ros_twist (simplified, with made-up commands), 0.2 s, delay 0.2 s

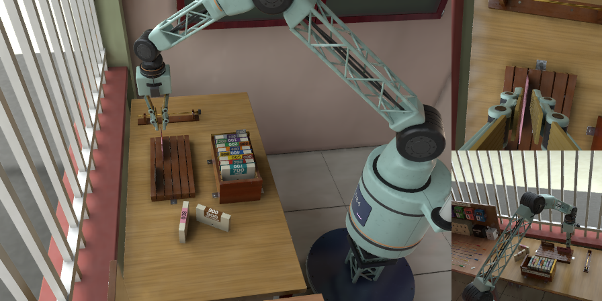R 861 -364 134, -2 1 -100, -100 0 2, 14. Base. Camera 798 876 1156, -12 -71 -69, -99 14 2

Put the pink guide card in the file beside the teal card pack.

twist: {linear: {x: 0.000, y: 0.000, z: 0.000}, angular: {x: 0.00, y: 0.00, z: 0.00}}
gripper: {position: 0.014}
cmd_vel: {linear: {x: 0.000, y: 0.000}, angular: {z: 0.00}}
